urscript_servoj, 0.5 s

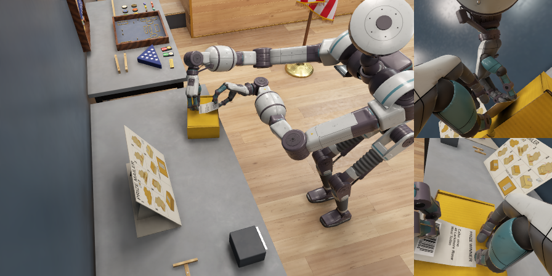R joints 90 42 -37 69 88 -84 -41, 860 -331 105, -10 9 -99, 54 84 2, 13, tips 21 41 153, 30 76 154, 6 73 153. L joints 93 -6 -88 89 -30 -99 74, 748 -304 127, 80 20 -57, -60 10 -80, 19, tips 19 -38 153, 30 -77 154, 6 -77 154. Torso joints 378. Base. Camera 1150 1023 1303, -17 -67 -72, -96 27 -2
servoj([1.5647, 0.7286, -0.6542, 1.2071, 1.5294, -1.4643, -0.7070]) # right
rq_move(228) # right
set_thumb([0.021, 0.041, 0.153]) # right
set_index([0.030, 0.076, 0.154]) # right
set_middle([0.006, 0.073, 0.153]) # right
servoj([1.6195, -0.1047, -1.5445, 1.5503, -0.5291, -1.7311, 1.2988]) # left
rq_move(214) # left
set_thumb([0.019, -0.038, 0.153]) # left
set_index([0.030, -0.077, 0.154]) # left
set_middle([0.006, -0.077, 0.154]) # left
set_torso([0.378])
set_base([0.000, 0.000, 0.0000])

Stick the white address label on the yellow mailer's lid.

servoj([1.5624, 0.7207, -0.6601, 1.1858, 1.5285, -1.4667, -0.7163]) # right
rq_move(210) # right
set_thumb([0.021, 0.040, 0.154]) # right
set_middle([0.005, 0.087, 0.159]) # right
servoj([1.6214, -0.1042, -1.5508, 1.5622, -0.5244, -1.7472, 1.2953]) # left
rq_move(215) # left
set_thumb([0.020, -0.038, 0.154]) # left
set_middle([0.006, -0.078, 0.153]) # left
set_base([0.000, 0.000, 0.0002])
